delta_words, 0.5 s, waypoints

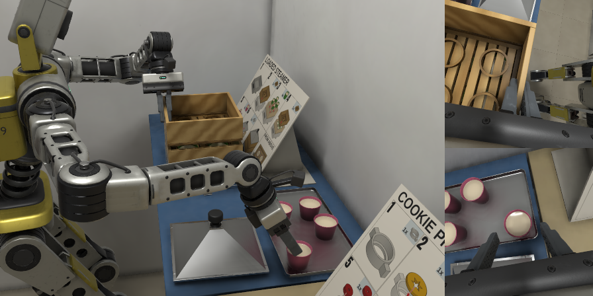R 138 620 804, 50 86 10, 20 0 -98, 71. L -158 512 1195, 8 87 -49, -99 0 -17, 8. Base. Camera 703, 0 45 89, 100 0 0

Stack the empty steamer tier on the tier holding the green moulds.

R right 0 L right 1 down 13 tipaway 0 open 26 B500500500
